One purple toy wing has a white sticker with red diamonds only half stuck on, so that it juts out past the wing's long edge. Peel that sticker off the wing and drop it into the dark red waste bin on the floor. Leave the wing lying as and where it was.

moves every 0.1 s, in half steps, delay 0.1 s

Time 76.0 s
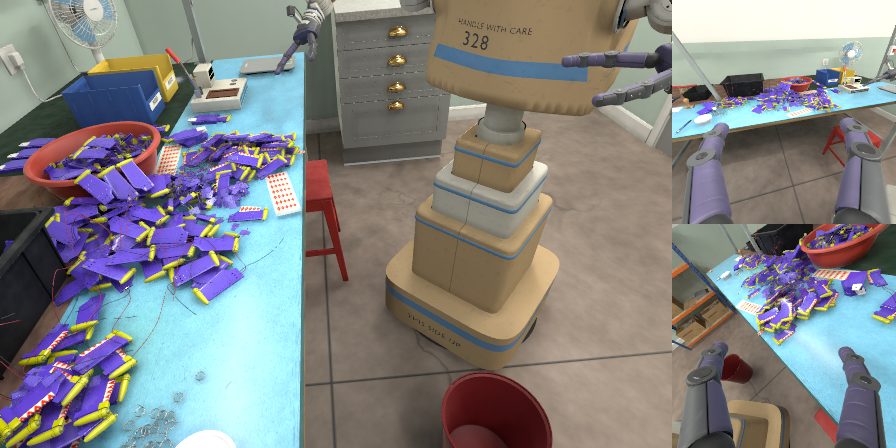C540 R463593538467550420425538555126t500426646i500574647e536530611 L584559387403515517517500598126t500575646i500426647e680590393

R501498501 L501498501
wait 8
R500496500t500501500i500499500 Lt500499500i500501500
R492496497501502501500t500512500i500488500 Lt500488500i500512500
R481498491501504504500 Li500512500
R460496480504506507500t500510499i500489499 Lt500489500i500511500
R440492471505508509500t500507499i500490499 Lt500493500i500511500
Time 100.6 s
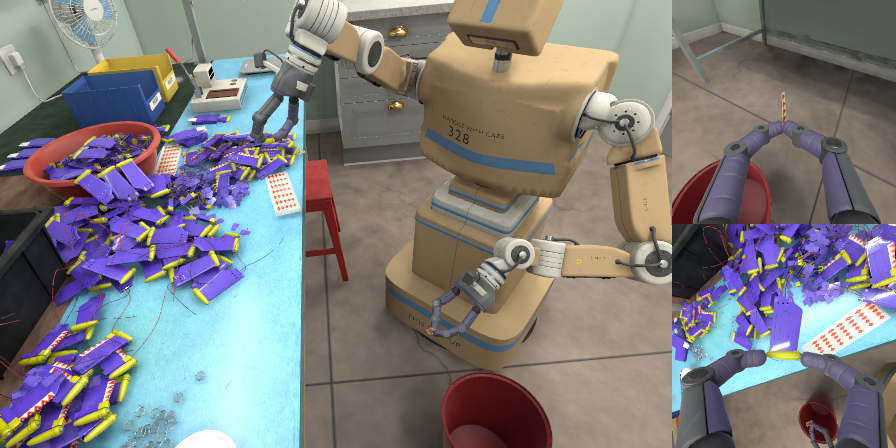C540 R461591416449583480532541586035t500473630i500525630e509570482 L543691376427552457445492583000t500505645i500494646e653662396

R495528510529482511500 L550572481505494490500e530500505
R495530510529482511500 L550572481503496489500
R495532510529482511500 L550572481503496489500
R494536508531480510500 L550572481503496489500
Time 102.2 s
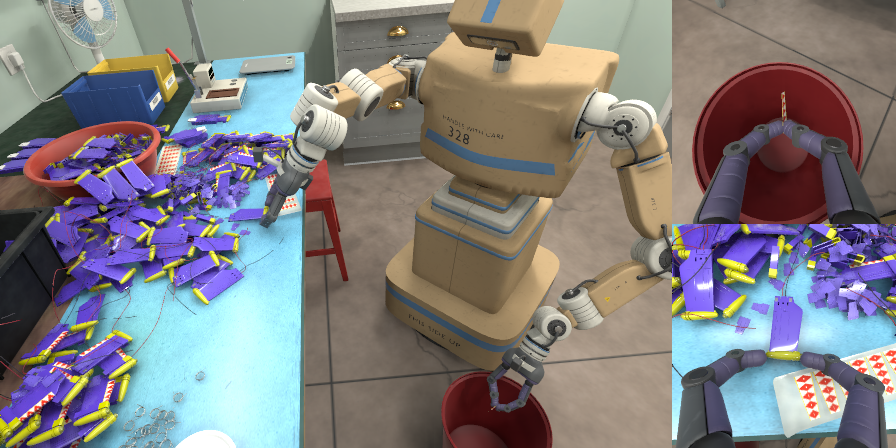C540 R453631412440580500500500600035t500473630i500525630e507593473 L581746361448574457435500576000t500505645i500494646e666664401

R501500504
L500496500
hold
hold
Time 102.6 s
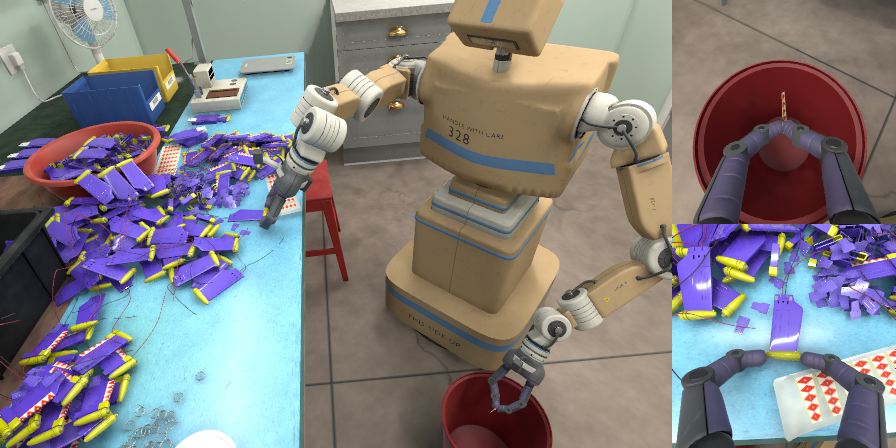C540 R453631412440580500500500600035t500473630i500525630e507593473 L582747361449574456435500576000t500505645i500494646e665664401

hold
R501498507 L499496501
R500498508 L496494501
hold
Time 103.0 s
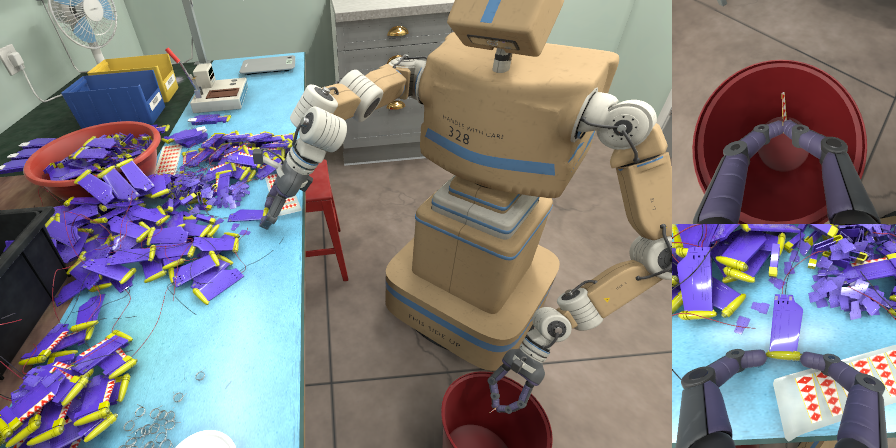C540 R453631412440580500500500600035t500473630i500525630e507593473 L581747361449574456435500576000t500505645i500494646e665664401

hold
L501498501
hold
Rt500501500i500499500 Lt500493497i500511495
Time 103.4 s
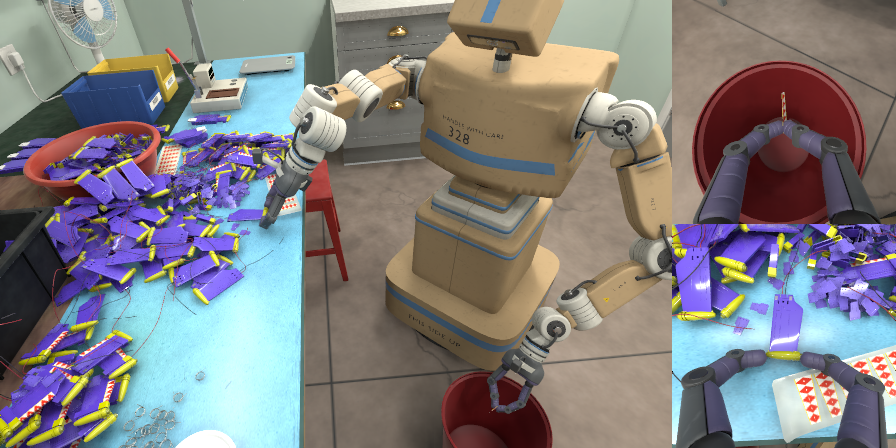C540 R452631412440580500500500600035t500473630i500525630e507593473 L581747361449574456435500576000t500505645i500494646e665664401

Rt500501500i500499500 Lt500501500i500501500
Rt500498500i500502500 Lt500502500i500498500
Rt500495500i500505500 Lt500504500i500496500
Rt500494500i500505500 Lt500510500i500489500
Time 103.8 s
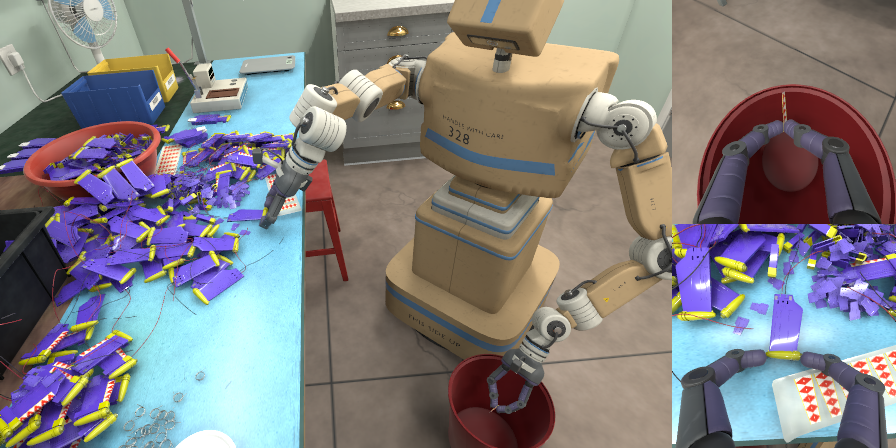C540 R452631412440580500500500600037t500473630i500526630e507593473 L581747361449574456435500576000t500508646i500492646e665664401

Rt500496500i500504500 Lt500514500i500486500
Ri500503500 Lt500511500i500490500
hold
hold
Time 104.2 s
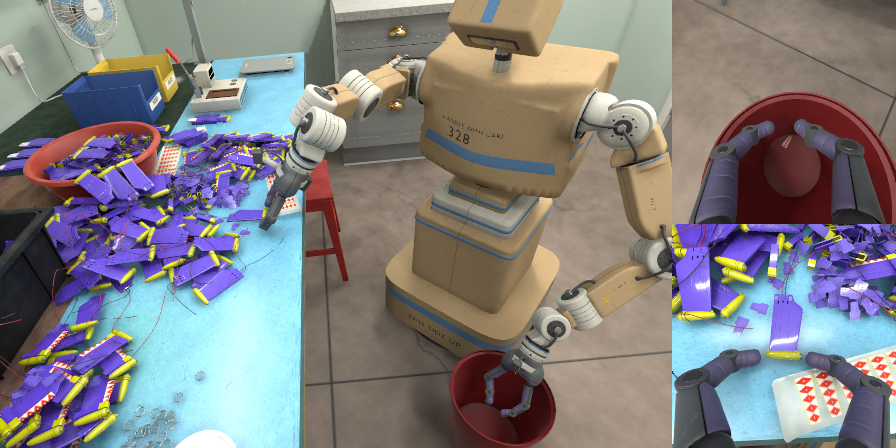C540 R452631412440580500500500600047t500468630i500531630e507593473 L581747361449574456435500576025t500521646i500480646e665664401

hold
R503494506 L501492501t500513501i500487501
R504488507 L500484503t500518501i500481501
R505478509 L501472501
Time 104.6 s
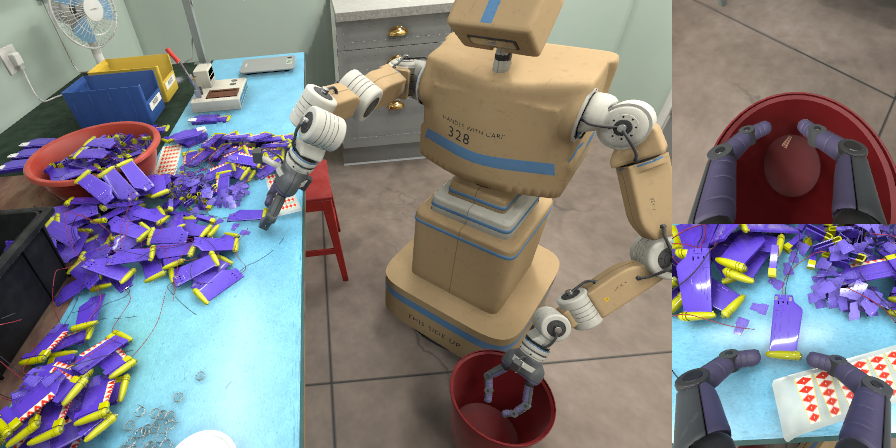C540 R452631412440580500500500600047t500468630i500531630e507593473 L581746361449574456435500576037t500528646i500474647e665664401

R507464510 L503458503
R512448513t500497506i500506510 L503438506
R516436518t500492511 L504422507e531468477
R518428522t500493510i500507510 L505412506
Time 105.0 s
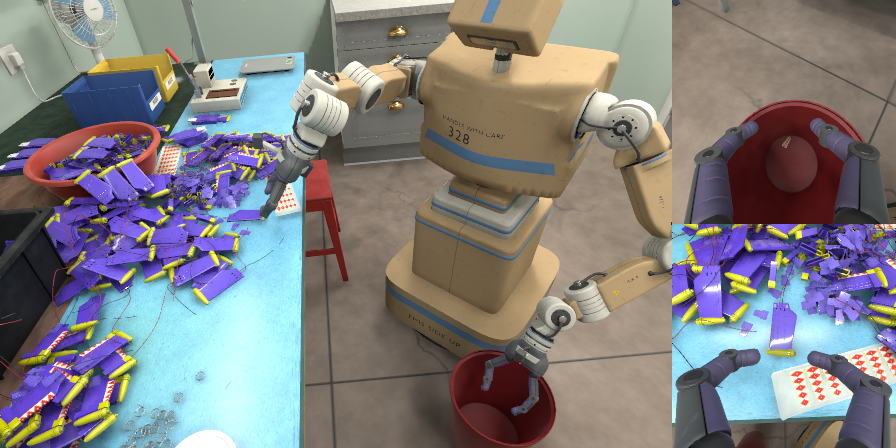C540 R454622414439580500500500600053t500466633i500535636e508589474 L582736362449574456435500576061t500539646i500461647e670661399

R520424525t500496505i500504504 L505408506
R519434520t500497502 L504420504
R514458515t500499501 L503446503
R508476512t500500499 L500470503
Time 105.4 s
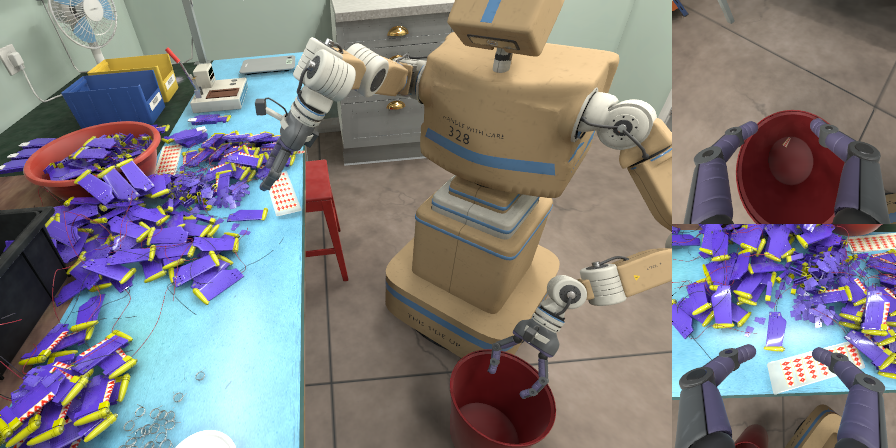C540 R458607417440580500500500600065t500459642i500540642e511579476 L583718363449574456435500576062t500539646i500461647e677653394

Rt500500499 L500486503
hold
hold
hold
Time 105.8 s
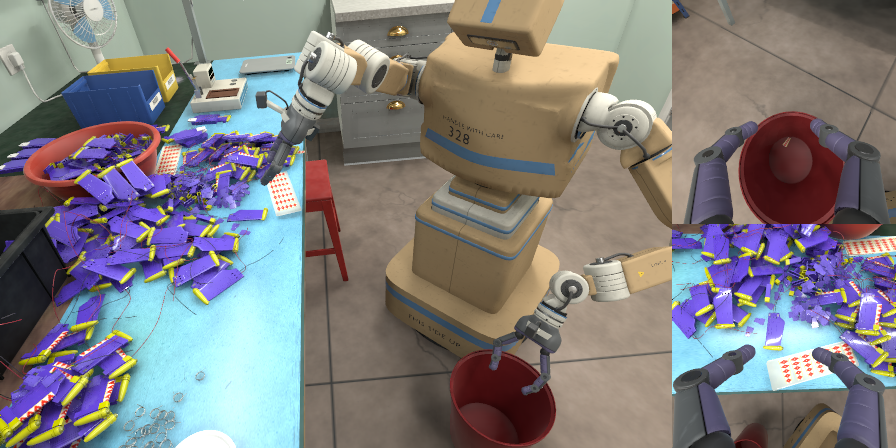C540 R458606417440580500500500600065t500459641i500540642e511578476 L583717363449574456435500576062t500539646i500461647e677652394

hold
hold
hold
hold
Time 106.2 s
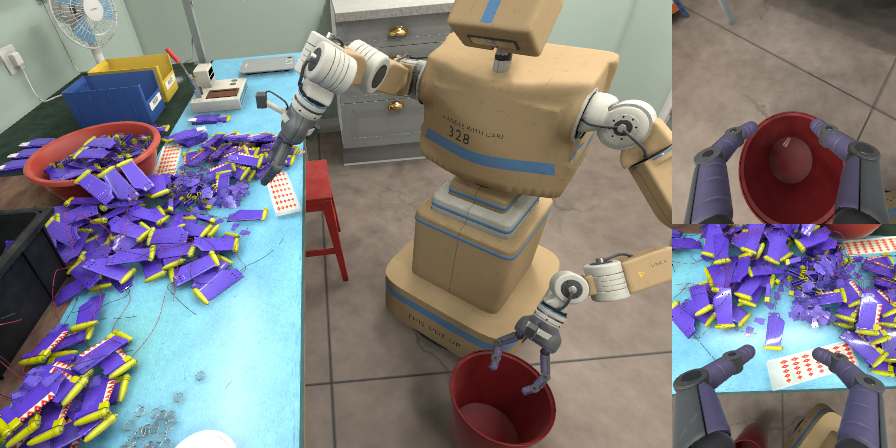C540 R458606417440580500500500600065t500459641i500540642e511578476 L583717363449574456435500576062t500539646i500461647e677652394

hold
hold
hold
hold
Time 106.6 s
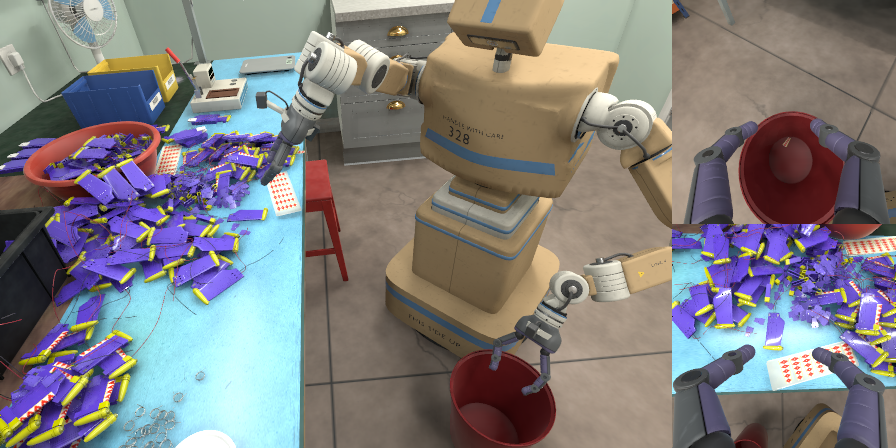C540 R458606417440580500500500600065t500459641i500540642e511578476 L583717363449574456435500576062t500539646i500461647e677652394

done
